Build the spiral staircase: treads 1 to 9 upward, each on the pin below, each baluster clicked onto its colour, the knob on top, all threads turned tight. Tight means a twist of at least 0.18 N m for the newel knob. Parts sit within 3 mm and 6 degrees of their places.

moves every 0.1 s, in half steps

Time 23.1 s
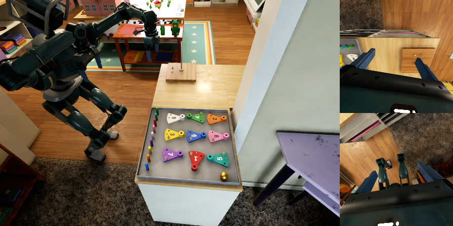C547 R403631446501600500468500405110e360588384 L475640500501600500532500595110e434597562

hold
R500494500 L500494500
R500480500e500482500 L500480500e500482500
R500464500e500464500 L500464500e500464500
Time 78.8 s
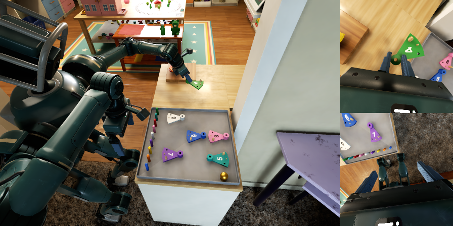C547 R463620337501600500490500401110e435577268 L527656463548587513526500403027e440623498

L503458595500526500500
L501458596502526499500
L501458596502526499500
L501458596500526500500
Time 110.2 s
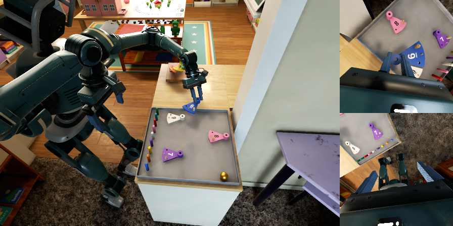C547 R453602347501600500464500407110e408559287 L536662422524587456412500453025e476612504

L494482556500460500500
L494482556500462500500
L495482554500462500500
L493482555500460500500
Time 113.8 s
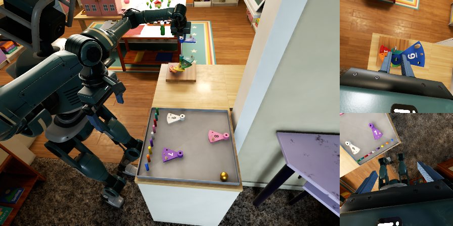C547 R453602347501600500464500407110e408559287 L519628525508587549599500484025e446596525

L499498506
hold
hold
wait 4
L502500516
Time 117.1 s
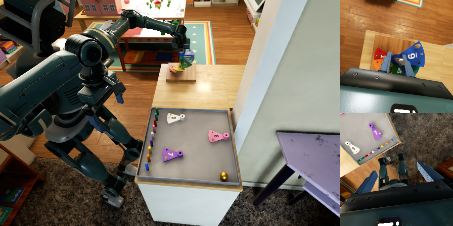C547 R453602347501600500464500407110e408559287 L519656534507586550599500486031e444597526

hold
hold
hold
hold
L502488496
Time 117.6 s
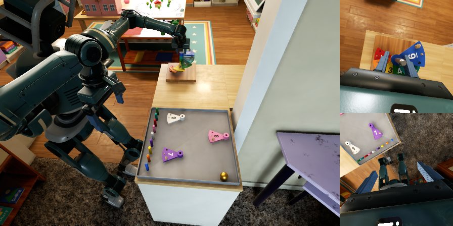C547 R453602347501600500464500407110e408559287 L519656534507586550599500486039e444597526

L500474487500500500506
L496462471
L493458453498500501507
L492460442
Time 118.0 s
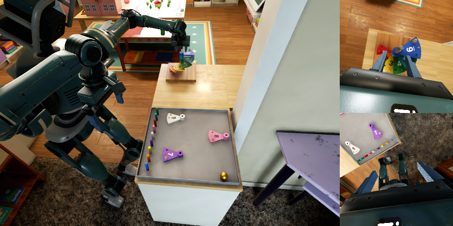C547 R453602347501600500464500407110e408559287 L519649528507587549599500486049e444596526

L491470434494502502500
L493486423487506502500
L492502412482508503500
L491516404478510504500
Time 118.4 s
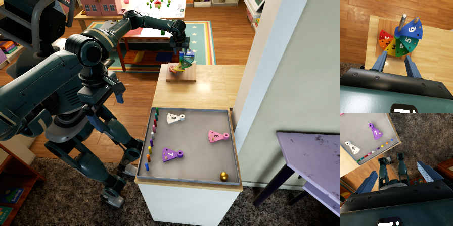C547 R453602347501600500464500407110e408559287 L517646509508591540598500481049e447598525

L493524400475512506503
L492526399473514507500
L491526397473514507500
L491524397476512505500
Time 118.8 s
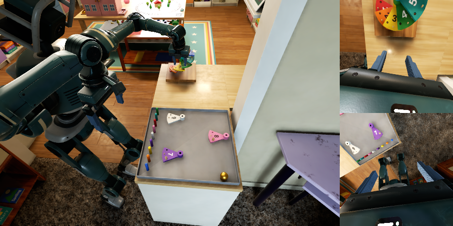C547 R453602347501600500464500407110e408559287 L515651487506597521596500472052e452600523

L492524399479512505500
L492524399482512506500e544514475
L491524397486512505503e549510471
L493522396491514504500e554516462
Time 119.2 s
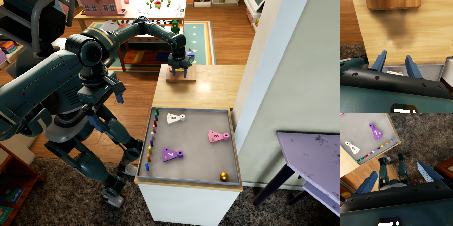C547 R453602347501600500464500407110e408559287 L513656465504599510593500463055e461603518

L494522398494514502500
L491522397498512501500
L491522397500512500500
L491522397500514500500
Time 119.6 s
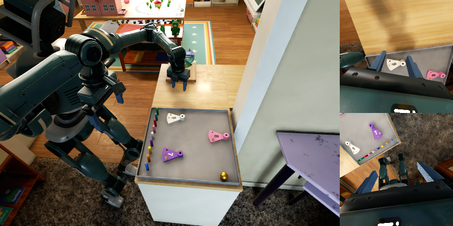C547 R453602347501600500464500407110e408559287 L512661443504600508589500454055e474609507

L494522398499514498500
L492522399500512500500
L491522397500512500503
L491522397502512499500
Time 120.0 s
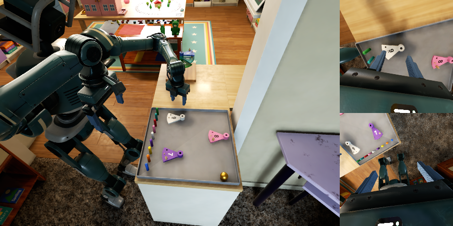C547 R453602347501600500464500407110e408559287 L510666420505600508584500446058e485615491

L493522396505514496500e540516406
L493520396507514492500e535510397
L493520396510514490500
L493520396513512488500
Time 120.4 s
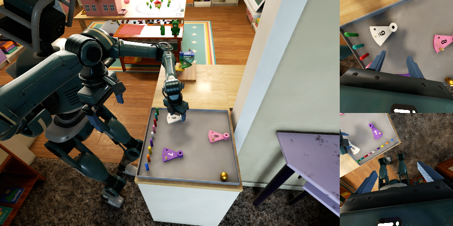C547 R453602347501600500464500407110e408559287 L508670398511598514578500438058e492618468

L493520396516512485500
L491520394518512484503
L490520396518514484500
L491518400517514482500
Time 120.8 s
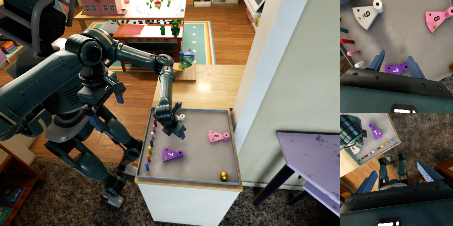C547 R453602347501600500464500407110e408559287 L506675376524594526572501431061e493619440

L493518406517512482500
L493514420514510485500
L494512435510508487500
L498508457506506491500
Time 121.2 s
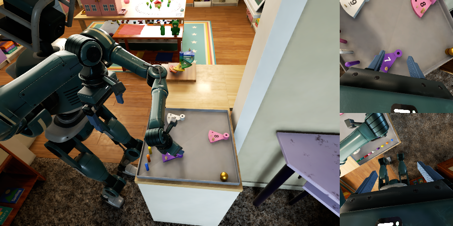C547 R453602347501600500464500407110e408559287 L505678360535587533568501427061e485619417

L498504474504504495500
L500502490
hold
hold
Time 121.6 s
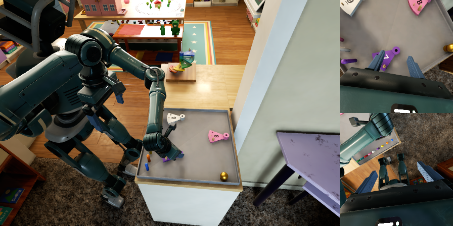C547 R453602347501600500464500407110e408559287 L505678358537586534567500426061e482619413

hold
hold
L505514504500500500493
L510528510500500500483
L516540515
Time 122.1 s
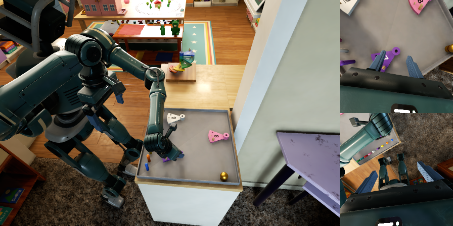C547 R453602347501600500464500407110e408559287 L506681359537586534567500426053e482620414

L520546517498500501489
L519544519
L515536514
L509526508
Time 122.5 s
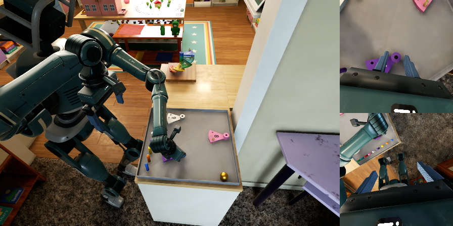C547 R453602347501600500464500407110e408559287 L510690362537587533567500426042e483624416

L506516505
hold
L501502502
L500500500500500500460
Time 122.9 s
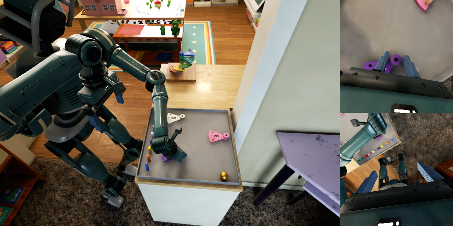C547 R453602347501600500464500407110e408559287 L510692363537587533567500426042e482625417

L500500500500500500460
L500500500500502500460
hold
hold
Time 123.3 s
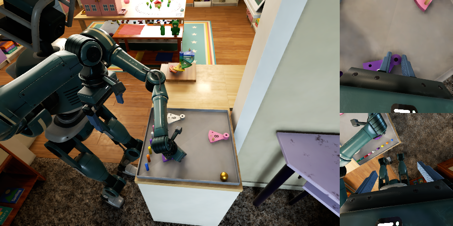C547 R453602347501600500464500407110e408559287 L510692363537587533566500425027e482625417

hold
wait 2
L500480500
L500458500
L501436502
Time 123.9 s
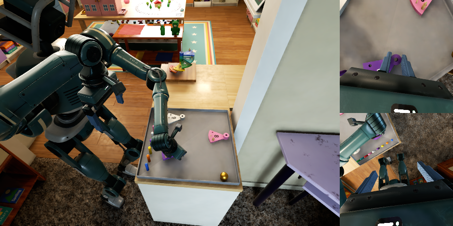C547 R453602347501600500464500407110e408559287 L510686363537587533566500425027e484623418

L502422509500502500500
L503422530502510499500
L504432552502518499500
L506444575500526500500e542446591
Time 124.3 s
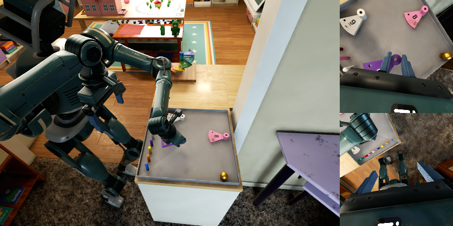C547 R453602347501600500464500407110e408559287 L511670371541586529559499419027e490615427

L507452590501532502500e538440609
L508454598501534502500
L508456598501534502500
L507456597501534502500
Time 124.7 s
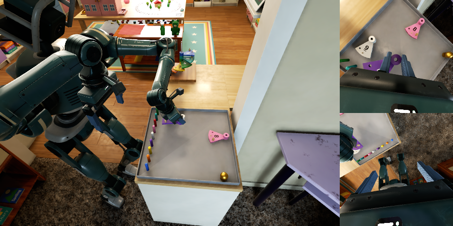C547 R453602347501600500464500407110e408559287 L512662389546586519539500408027e496604452

L507456597501534502500
L507456597500534500500
L507456597500534500500
L506454595500534500500
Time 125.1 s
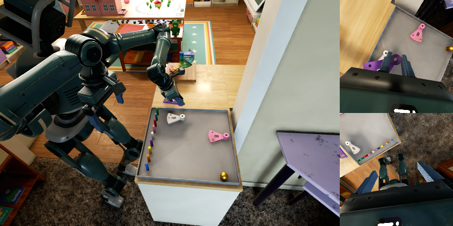C547 R453602347501600500464500407110e408559287 L514651412550586505511500401027e491599480

L506456595501534502500
L506456595501534502500
L507454597500534500500
L506456595500536500500
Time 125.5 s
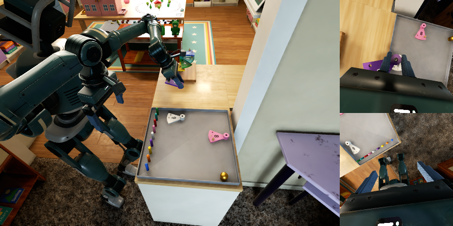C547 R453602347501600500464500407110e408559287 L515641433550586493486500401027e474596507

L506456595500536500500
L507456597501534502500
L507454597501534502500
L506454595500536500500
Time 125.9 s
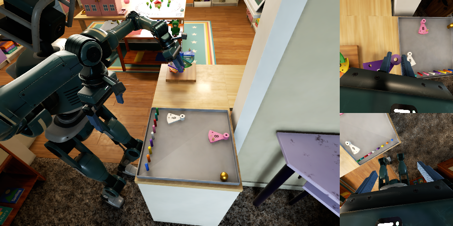C547 R453602347501600500464500407110e408559287 L517631453546587480461500408027e452598523

L506454595500536500500
L506456595500536500500
L507458597500536500500
L505464598502536499500e469514505
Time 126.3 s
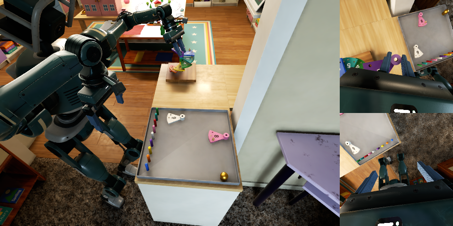C547 R453602347501600500464500407110e408559287 L518622474539586469439499421027e437601528

L505470598502536499500e482514503
L504482599500536500500
L502494600501536502500
L502506603503536500500
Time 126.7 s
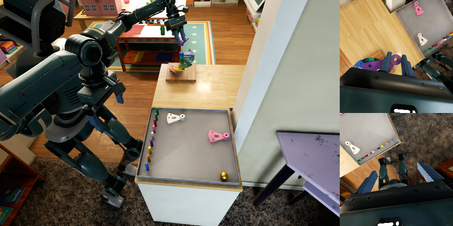C547 R453602347501600500464500407110e408559287 L518619496530586459420499440027e434603529

L503516605502536499500
L503522605502536499500
L503526605502536499500
L503526605502534499500
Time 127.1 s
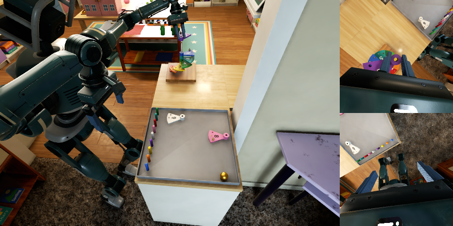C547 R453602347501600500464500407110e408559287 L519623518519586453407500463027e438601528

L502524600502532499500
L502520586503528500500
L501518569503524500500
L502512546503516500500
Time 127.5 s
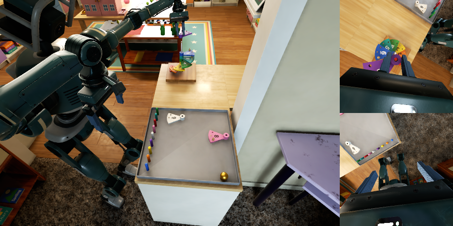C547 R453602347501600500464500407110e408559287 L518628535510586450402500481027e450598524

L503508528503510500500
L502502513
hold
L500500500
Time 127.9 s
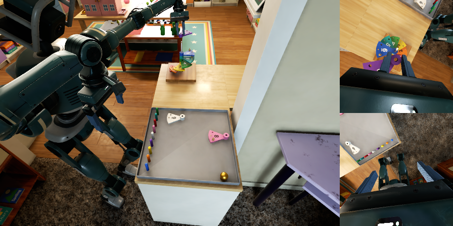C547 R453602347501600500464500407110e408559287 L519628538508587451401500484027e455596522

hold
hold
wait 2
L502502486
L503504470
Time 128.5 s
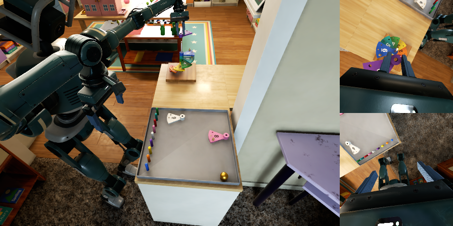C547 R453602347501600500464500407110e408559287 L519628537508587451401500484027e454597522

L504506462
L504510462
L504516475
L500522490
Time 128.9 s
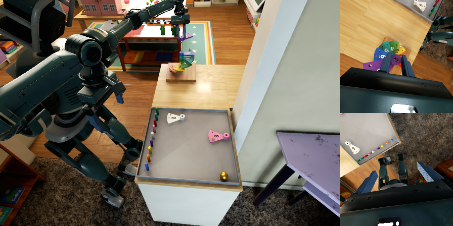C547 R453602347501600500464500407110e408559287 L520631530508587451401500484027e449598525

L499522498
L500520500
L500516500
L500512500
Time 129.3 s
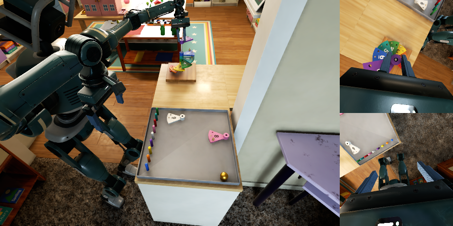C547 R453602347501600500464500407110e408559287 L520635529508587451401500484027e448599525

hold
L500502500
hold
hold
L500516500
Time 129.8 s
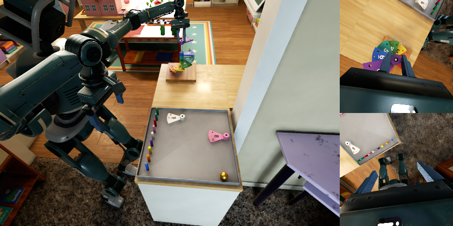C547 R453602347501600500464500407110e408559287 L520636529508587451401500484027e447599525

L500532500
L500548500
L500558500
L500550500
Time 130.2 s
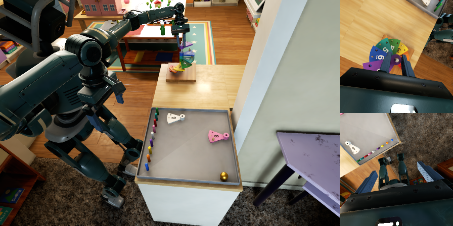C547 R453602347501600500464500407110e408559287 L520645530508587451401500484027e447599525

L500534500
L500520500
L500512500
hold
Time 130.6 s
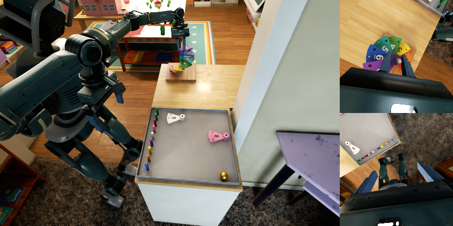C547 R453602347501600500464500407110e408559287 L520651530508587451401500484027e447599525

hold
L500502500498500501513
hold
hold
